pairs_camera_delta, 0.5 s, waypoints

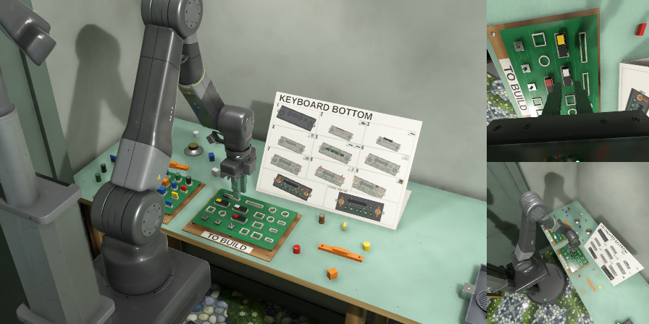R -10 80 1564, 2 82 57, 52 -50 69, 19. Base. Camera 1039, -2 -82 -57

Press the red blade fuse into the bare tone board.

position x=+8 y=-69 z=+114 rotation rx=-0.1 ry=+6.5 rz=+4.7 | base forward=+0 left=+0 turn_left=+0.0
